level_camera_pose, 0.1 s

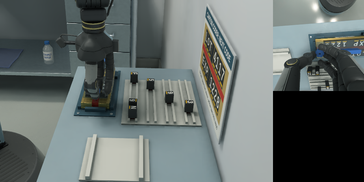R -104 499 834, 0 100 -1, 14 0 99, 20, tips 0 -19 175, 30 8 175, 0 25 179, -30 9 175. Base. Camera 572, 1 52 85, 100 -2 0
R474625459500600499514500599020t500500500i500500500m500500500r500500500 B500500500

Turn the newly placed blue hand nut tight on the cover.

R473625459500600500526500597005t500514494m500482494r500501500
